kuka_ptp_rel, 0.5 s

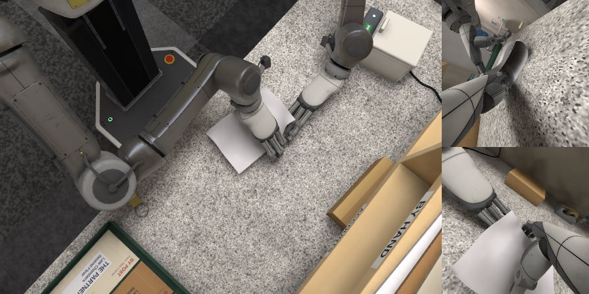R joints 49 22 -80 108 25 -94 102, 511 32 26, -19 3 -98, 97 -14 -20, 104, tips 6 -36 117, 25 137 116, 7 138 117, -12 139 113. L joints 56 53 -99 80 -21 24 43, 602 165 -15, 36 -16 -92, 25 97 -8, 36, tips 31 -107 99, 29 -155 104, 5 -162 115, -19 -156 105. Torso joints 851. Camera 623 -233 953, -15 17 -97, 75 66 -1

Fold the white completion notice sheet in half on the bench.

R: PTP_REL {A1 -0.87, A2 -0.31, A3 -1.49, A4 0.01, A5 -3.31, A6 -0.63, A7 1.71}
L: PTP_REL {A1 5.73, A2 -0.84, A3 -6.02, A4 0.49, A5 -3.97, A6 -1.15, A7 3.64}
L: GRIP(39.4)
L: SET_thumb({thumb_x -1.1, thumb_y 2.3, thumb_z 1.6})
